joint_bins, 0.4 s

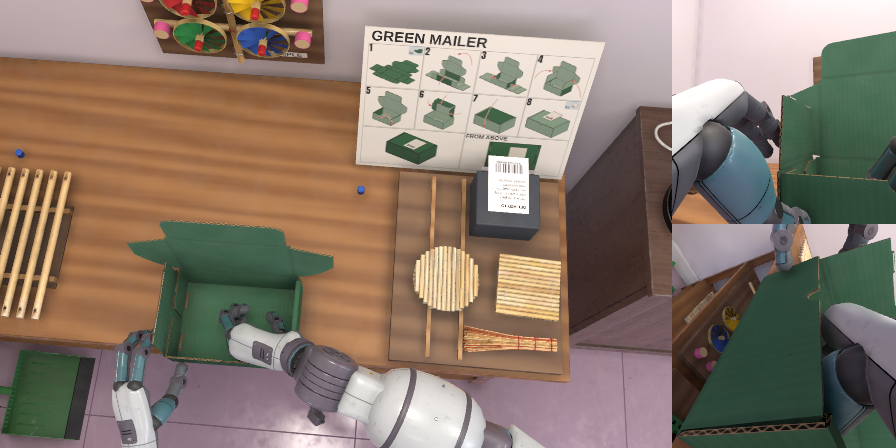R joints 70 26 -69 105 32 -44 -21, 699 146 842, 60 9 -79, 5 99 15, 31, tips 16 34 152, 28 86 154, 6 85 154. L joints 7 -1 15 125 33 -16 2, 621 298 901, 86 -22 -46, -51 -45 -73, 73, tips 21 -12 153, 30 -105 155, 6 -105 155. Torso joints 469. Base. Camera 461 -13 2100, 32 1 -95, 2 -100 0

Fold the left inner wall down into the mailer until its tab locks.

128 128 128 128 128 128 128 68 128 128 128 128 128 128 128 128 128 128 141 124 130 125 121 123 155 128 128 128 128 129 128 128 128 128 128 128 128 128
